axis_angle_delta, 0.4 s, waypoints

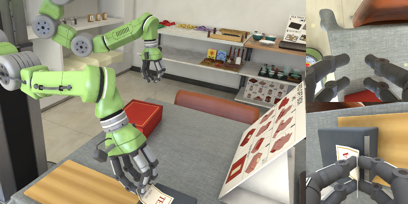R 748 -265 119, 50 0 -87, -87 -1 -50, 0, tips 19 -4 146, 18 7 145, -18 7 145, -18 -5 145. L 448 372 125, 17 2 -98, 98 -7 17, 19, tips 18 18 147, 18 -18 146, -18 -18 147, -18 17 146. Base. Camera 961 -690 551, -39 82 -42, 89 46 6

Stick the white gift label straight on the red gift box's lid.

right position: 2.3 0.0 3.8; rotation: -0.38 0.91 -0.16 0.2; thumb: 0.0 0.8 -0.4; index: 0.0 -1.0 -0.4; middle: 0.0 -1.0 -0.4; ring: 0.0 1.2 -0.6
left position: 0.0 0.0 0.0; gripper: 2.0; thumb: 0.0 0.0 0.0; index: 0.0 0.0 0.0; middle: 0.0 -0.1 0.0; ring: 0.0 0.1 0.0
base: 0.0 0.0 0.0
